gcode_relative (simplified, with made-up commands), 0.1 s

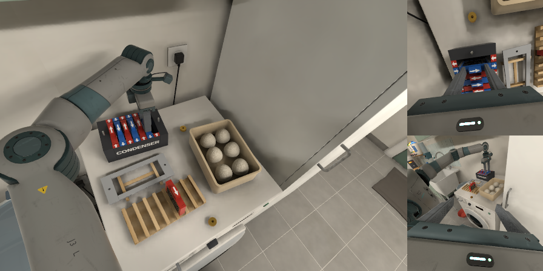R 363 -314 341, 23 87 -43, 85 -40 -34, 128. L 743 375 96, 0 1 -100, -92 -39 0, 56. Base. Camera 241 261 701, 59 -14 -79, -4 -99 14

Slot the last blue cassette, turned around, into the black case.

T2 G91 G1 X-0.1 Y-0.1 Z11.0 A0.0 B0.0 C-4.1 S56.1
